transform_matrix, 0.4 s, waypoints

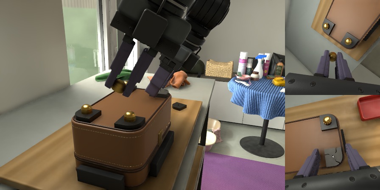R 428 42 155, 50 -7 -87, -14 -99 0, 63. L 449 258 222, 47 1 -88, -87 -18 -46, 19. Base. Camera 342 583 319, 21 -92 -33, -97 -22 0
right matrix: 0.857 -0.142 0.496 0.428 -0.121 -0.990 -0.074 0.042 0.501 0.003 -0.865 0.155; gripper: 0.063
left matrix: 0.163 -0.868 0.469 0.449 -0.984 -0.178 0.013 0.258 0.072 -0.464 -0.883 0.222; gripper: 0.019
base: 0.000 0.000 0.000

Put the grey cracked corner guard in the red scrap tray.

right matrix: 0.859 -0.133 0.495 0.428 -0.114 -0.991 -0.068 0.042 0.500 0.002 -0.866 0.155; gripper: 0.030
left matrix: 0.168 -0.871 0.462 0.449 -0.983 -0.182 0.015 0.258 0.071 -0.457 -0.887 0.222; gripper: 0.010
